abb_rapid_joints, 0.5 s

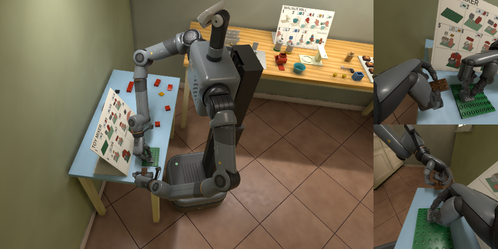R joints 63 27 -118 83 16 7 92, 371 107 46, -48 26 -84, 54 84 -5, 0, tips 17 35 123, 24 56 125, 6 44 75, -13 40 67. L joints -2 59 -50 86 -30 21 129, 407 203 46, -17 -73 -67, -99 10 14, 14, tips 17 -24 108, 26 -66 110, 6 -45 64, -14 -43 57. Torso joints 758. Base. Camera 399 868 1328, -18 -59 -79, -98 20 7
T_ROB_R: MoveAbsJ [63.3,26.7,-117.8,83.3,16.3,6.7,91.8], vmax, fine, tool0;
T_ROB_R: g_MoveTo 0.0;
T_ROB_R: Set_thumb [16.8,34.6,123.2];
T_ROB_R: Set_index [24.3,56.4,124.6];
T_ROB_R: Set_middle [5.6,43.7,75.0];
T_ROB_R: Set_ring [-13.1,40.3,66.6];
T_ROB_L: MoveAbsJ [-1.8,58.8,-49.9,85.6,-30.5,21.3,129.3], vmax, fine, tool0;
T_ROB_L: g_MoveTo 14.2;
T_ROB_L: Set_thumb [17.5,-24.4,108.3];
T_ROB_L: Set_index [25.6,-65.7,109.6];
T_ROB_L: Set_middle [5.6,-44.5,64.2];
T_ROB_L: Set_ring [-13.5,-42.7,57.2];
Set_torso [758.4];
Set_base [0.0,0.0,0.0];

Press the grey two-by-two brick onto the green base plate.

T_ROB_R: MoveAbsJ [62.2,26.2,-117.4,82.0,16.4,7.2,91.2], vmax, fine, tool0;
T_ROB_R: Set_thumb [16.7,35.4,123.5];
T_ROB_R: Set_index [24.3,57.1,124.8];
T_ROB_R: Set_middle [5.6,43.8,74.9];
T_ROB_R: Set_ring [-13.2,40.3,66.4];
T_ROB_L: MoveAbsJ [-1.7,58.8,-49.9,85.5,-30.5,21.3,129.3], vmax, fine, tool0;
T_ROB_L: g_MoveTo 0.2;
T_ROB_L: Set_thumb [18.2,-27.5,106.2];
T_ROB_L: Set_index [24.5,-59.5,106.6];
T_ROB_L: Set_middle [5.6,-44.5,64.3];
T_ROB_L: Set_ring [-13.5,-43.0,56.5];
